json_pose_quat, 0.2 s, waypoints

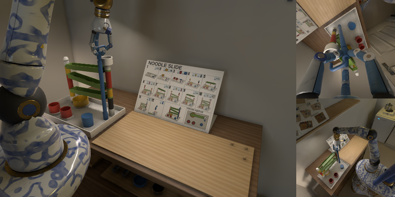R 486 135 359, -6 20 -98, -50 84 20, 14, tips 0 -15 145, 13 7 145, -13 7 145. Base. Camera -151 -484 554, 78 45 -44, 50 -87 0
{"arm": {"position": [0.486, 0.135, 0.359], "rotation": [0.001, 0.261, -0.959, -0.106], "gripper": 0.014, "thumb": [0.000, -0.015, 0.145], "index": [0.013, 0.007, 0.145], "middle": [-0.013, 0.007, 0.145]}, "base": [0.000, 0.000, 0.000]}

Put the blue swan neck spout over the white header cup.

{"arm": {"position": [0.486, 0.135, 0.353], "gripper": 0.000, "thumb": [0.000, -0.001, 0.138], "index": [-0.004, -0.003, 0.134], "middle": [0.003, -0.001, 0.135]}, "base": [0.000, 0.000, -0.001]}
